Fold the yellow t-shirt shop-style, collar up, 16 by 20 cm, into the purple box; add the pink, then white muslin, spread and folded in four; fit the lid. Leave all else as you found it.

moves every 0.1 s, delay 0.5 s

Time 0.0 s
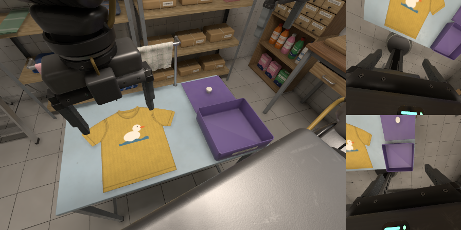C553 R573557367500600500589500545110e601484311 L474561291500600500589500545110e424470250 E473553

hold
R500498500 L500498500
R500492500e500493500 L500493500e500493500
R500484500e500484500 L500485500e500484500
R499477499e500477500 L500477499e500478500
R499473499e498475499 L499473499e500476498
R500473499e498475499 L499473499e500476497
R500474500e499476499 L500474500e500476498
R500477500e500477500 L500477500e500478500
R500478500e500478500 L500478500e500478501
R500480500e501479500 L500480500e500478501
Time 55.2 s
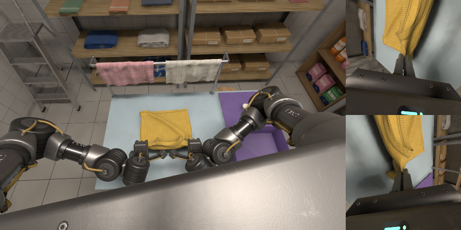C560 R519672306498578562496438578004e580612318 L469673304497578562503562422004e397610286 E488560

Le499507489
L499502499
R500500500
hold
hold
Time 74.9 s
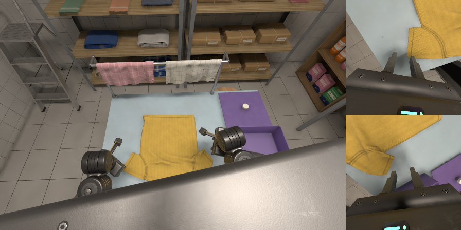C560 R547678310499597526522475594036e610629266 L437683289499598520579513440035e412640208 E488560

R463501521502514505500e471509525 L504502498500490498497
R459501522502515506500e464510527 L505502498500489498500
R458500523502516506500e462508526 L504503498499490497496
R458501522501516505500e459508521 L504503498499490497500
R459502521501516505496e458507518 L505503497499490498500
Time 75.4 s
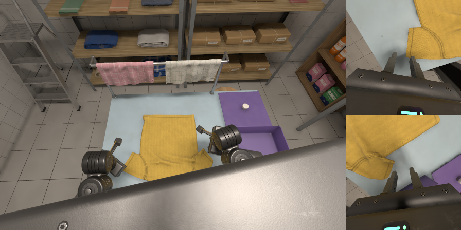C560 R540678314499596527531474592033e605630270 L438684289499598520583512445035e411640209 E488560

R459502521501516505500 L505503498499489498500
R461502519500515505500 L504504498499490498500
R474501512500510503500e472506498
R490501505e491507486 L500501500500498500500
R500500500e502507481 L501499500
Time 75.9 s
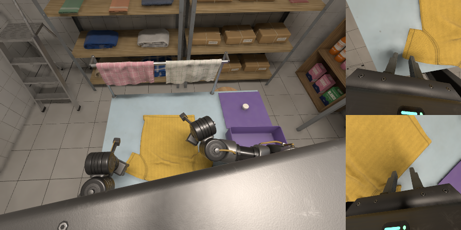C560 R520679325498595530557476579030e586635283 L440685288499598519592509461030e409640210 E488560

R502499499500500501500e503507480
Re501506481
Re499506481
R499500500e498505483
Re496505484
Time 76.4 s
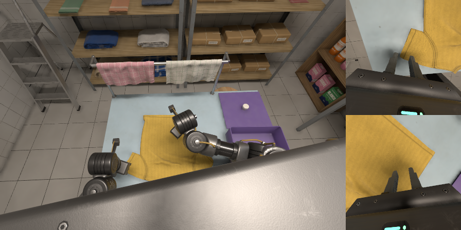C560 R509680331499595531569478569029e575638281 L442686288499598518595507470030e409640211 E488560

Re495505485
Re493504486
Re491504488
Re489504489
Re488503490
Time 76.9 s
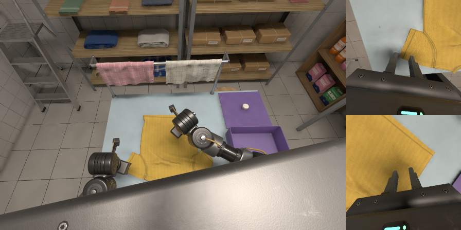C560 R509680330499595530569479569029e574640272 L442686288499598518595507470030e409640211 E488560

Re486502491
Re484502492
Re483502494
Re481502495
Re480501496
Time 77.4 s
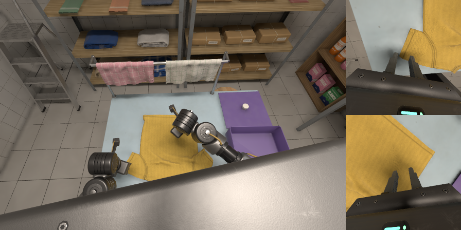C560 R509679330498595531569479569029e569642266 L442686288499598518595507470030e409640211 E488560

R498500501500500500500e479500499 L500500500500499500497
R485502507500506501500e482497515 L501501500500496499500
R470503515500512503500 L502503499499493498500
R461504520499516504500 L504505499499491498500
R460505520499517505500 L503505500499491499500
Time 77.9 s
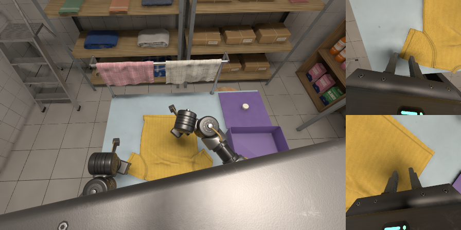C560 R509680330498595531569479569029e561643263 L442686288499598518595507470030e409640211 E488560

R461506518498517505500 L503505500498492499500
R462508518498517505500 L503505499498492499500
R463509517497516505500 L504505499497492498500
R464511516497516504500 L503505500497492499500
R465512515496516504500 L503505500497493499500
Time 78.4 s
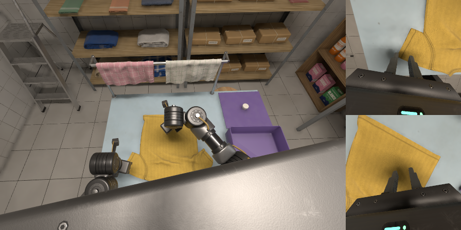C560 R495681337500595530582483554029e553639278 L443687287499599517598505481027e409640212 E488560

R465513514496516505500 L502506500497493499500
R466513513495516505500 L502506500497493499500
R468513512495516505500e464475518 L503505500497494499500
R474511510496513504500 L502504500497496499500
R482508507497509503500 L501503500498497499500
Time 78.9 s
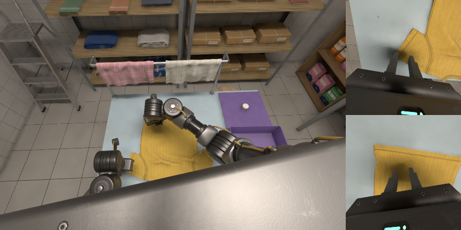C560 R477686346501597525595491528029e540631293 L444690287498599512600502494027e412641214 E488560

R491504503 L500502500499498500500
hold
hold
hold
hold
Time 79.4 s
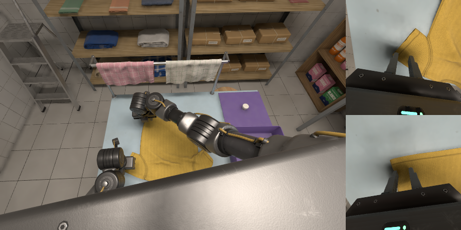C560 R463693352500598517600499505029e524620300 L445693287500600507600500504027e416642215 E488560

hold
R500502501 L500502500
R501507503 L500507500
R501510504 L500511501
R502512505 L500512502
R501510505 L499510501
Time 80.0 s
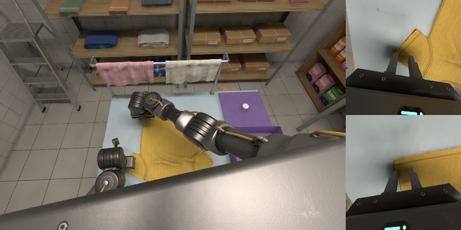C560 R462693352500599517600500504029e523620300 L445693287499600507600500504027e416642216 E488560

R501506503500500500497 L500507500
L499505500
R501504500 L499504500
R500503500 L499503500
L499502500
